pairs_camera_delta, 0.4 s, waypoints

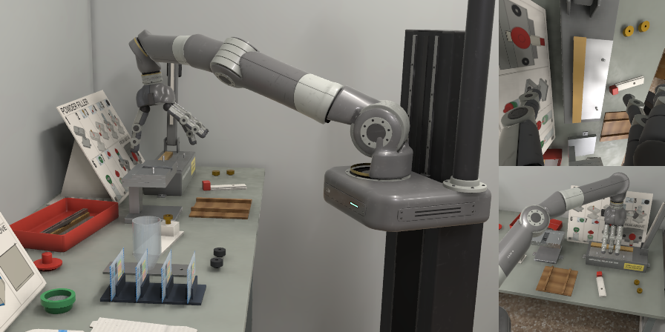R -257 -73 1930, 14 97 22, 99 -13 -8, 152, tips 0 -88 178, 30 124 157, 0 89 179, -30 125 157. Base. Camera 493, 2 -98 -22

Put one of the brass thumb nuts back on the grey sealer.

position x=+10 y=+0 z=+2 rotation rx=+0.4 ry=-8.9 rz=-1.6 grip=-11 thumb thumb_x=+0 thumb_y=+7 thumb_z=-2 index index_x=+0 index_y=+0 index_z=+0 middle middle_x=+0 middle_y=-10 middle_z=-1 ring ring_x=+0 ring_y=+1 ring_z=+0 | base forward=+0 left=+0 turn_left=+0.0
